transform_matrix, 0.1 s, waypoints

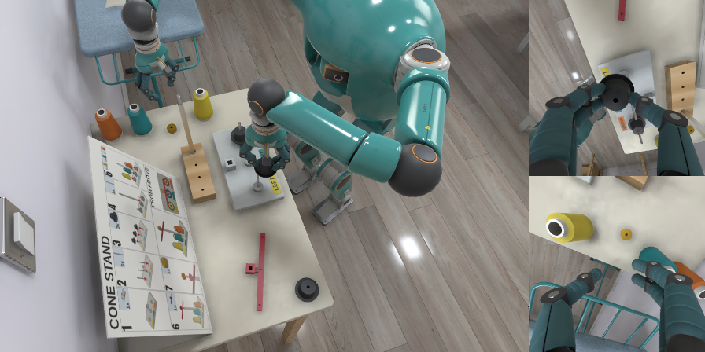R 541 -236 131, 0 1 -100, 99 12 0, 41, tips 0 -30 145, 12 29 146, -12 29 146. L 465 135 148, -1 2 -100, 78 -62 -1, 30, tips 0 24 145, 12 -24 146, -12 -23 146. Base. Camera 784 523 964, -31 -38 -87, -79 61 2
right matrix: -0.120 0.993 -0.004 0.541 0.993 0.120 0.006 -0.236 0.006 -0.004 -1.000 0.131; gripper: 0.041; thumb: 0.000 -0.030 0.145; index: 0.012 0.029 0.146; middle: -0.012 0.029 0.146
left matrix: 0.625 0.781 -0.006 0.465 0.781 -0.625 0.015 0.135 0.008 -0.014 -1.000 0.148; gripper: 0.030; thumb: 0.000 0.024 0.145; index: 0.012 -0.024 0.146; middle: -0.012 -0.023 0.146
base: 0.000 0.000 0.000

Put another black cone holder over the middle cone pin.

right matrix: -0.117 0.993 0.000 0.540 0.993 0.117 0.002 -0.236 0.002 0.000 -1.000 0.131; index: 0.012 0.028 0.146
left matrix: 0.622 0.783 -0.015 0.446 0.783 -0.622 0.005 0.065 -0.006 -0.015 -1.000 0.142; gripper: 0.016; thumb: 0.000 0.012 0.141; index: 0.012 -0.014 0.144; middle: -0.012 -0.014 0.144
